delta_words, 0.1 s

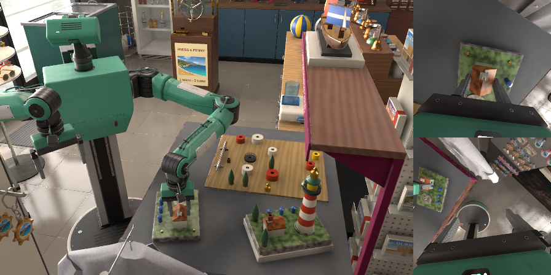R -440 613 830, 1 100 0, -82 1 -58, 110. L -115 883 909, 1 100 -1, -100 1 -6, 51. Base. Camera 954, -1 53 85, 100 2 0

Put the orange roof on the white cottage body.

R right 0 tipaway 0 L down 2 tipaway 0 open 13 B500500500
